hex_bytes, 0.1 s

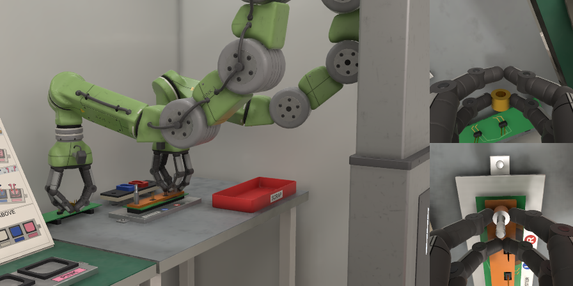R -113 359 1623, 0 100 0, 85 0 -53, 12, tips 18 -14 147, 18 14 146, -18 7 144, -18 -6 143. L -318 353 1396, 0 100 0, -88 0 -47, 0, tips 19 9 143, 18 -5 142, -18 -17 146, -18 16 146. Base. Camera 407, 0 15 99, 100 0 0

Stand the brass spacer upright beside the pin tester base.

800800800800800800FFF8008008008008008008008008008008008007F87D97F5817809A90FFF800800800800800800800800800800800800800800800
